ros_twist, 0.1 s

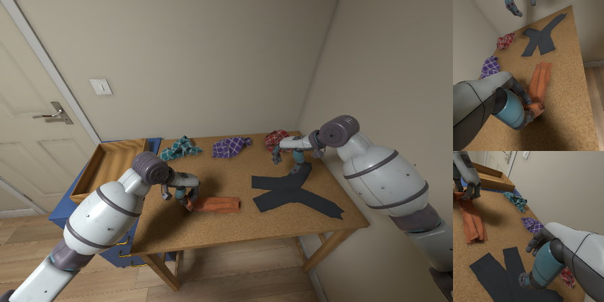R 634 -303 994, 0 -1 -100, 82 57 0, 55, tips 21 20 153, 30 96 155, 6 96 154. L 574 112 888, -9 14 -99, -58 80 16, 2, tips 23 -48 151, 31 -71 154, 6 -69 153. Base. Head -6 41. Camera 166 -8 1506, 75 -8 -66, -10 -99 0

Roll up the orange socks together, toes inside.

right_twist: {linear: {x: 0.000, y: 0.000, z: 0.000}, angular: {x: 0.00, y: 0.00, z: 0.00}}
right_gripper: {position: 0.056}
right_thumb: {thumb_x: 0.000, thumb_y: 0.000, thumb_z: 0.000}
right_index: {index_x: 0.000, index_y: 0.000, index_z: 0.000}
right_middle: {middle_x: 0.000, middle_y: 0.000, middle_z: 0.000}
left_twist: {linear: {x: 0.014, y: -0.017, z: -0.001}, angular: {x: 0.33, y: 0.18, z: -0.22}}
left_gripper: {position: 0.000}
left_thumb: {thumb_x: 0.000, thumb_y: 0.000, thumb_z: 0.000}
left_index: {index_x: 0.000, index_y: 0.000, index_z: 0.000}
left_middle: {middle_x: 0.000, middle_y: 0.000, middle_z: 0.000}
cmd_vel: {linear: {x: 0.000, y: 0.000}, angular: {z: 0.00}}
head: {pan: 0.00, tilt: 0.00}
